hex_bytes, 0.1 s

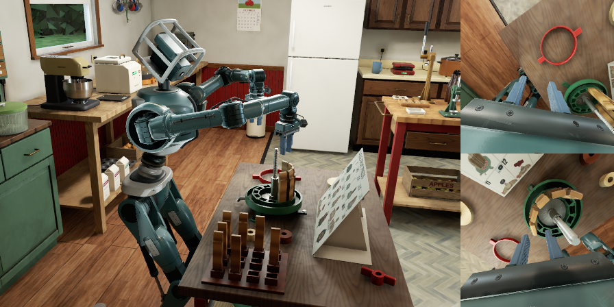R 234 553 1591, 0 100 0, -65 0 -76, 32. L 128 518 1894, 0 100 0, 59 -1 -81, 44. Base. Camera 799, 1 34 94, 100 -2 0

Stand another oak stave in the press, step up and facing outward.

8428C07418067FC7B3B578008008008008008009A1800800800
